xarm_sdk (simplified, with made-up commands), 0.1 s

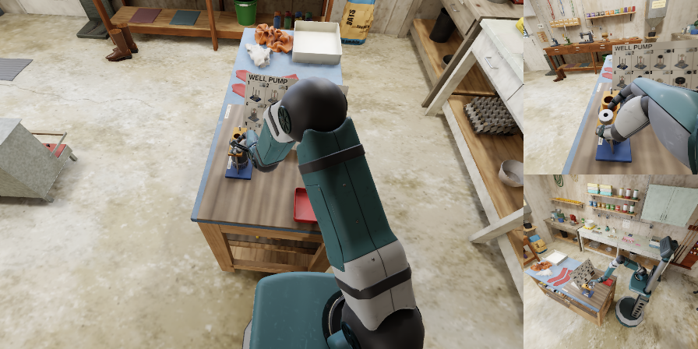R 606 335 210, 19 69 -69, 96 -27 0, 24, tips 15 20 124, 15 74 125, 6 43 74. Base. Head 6 56. Camera 11 180 925, 56 6 -83, 10 -100 0
arm.set_servo_cartesian([605.8, 335.0, 210.3, 180.0, -46.1, 74.5])
arm.set_gripper_position(213)
arm.move_thumb(14.6, 19.8, 124.1)
arm.move_index(15.3, 74.3, 125.4)
arm.move_middle(6.4, 43.4, 74.3)
base.move(0.0, 0.0, 0.0)
head.move(5.7, 56.1)

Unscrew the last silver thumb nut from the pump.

arm.set_servo_cartesian([605.8, 335.0, 210.3, 179.9, -46.0, 74.6])
arm.set_gripper_position(67)
arm.move_thumb(15.6, 30.8, 124.1)
arm.move_index(15.3, 62.3, 125.4)
arm.move_middle(6.3, 43.6, 73.7)
head.move(5.7, 56.0)
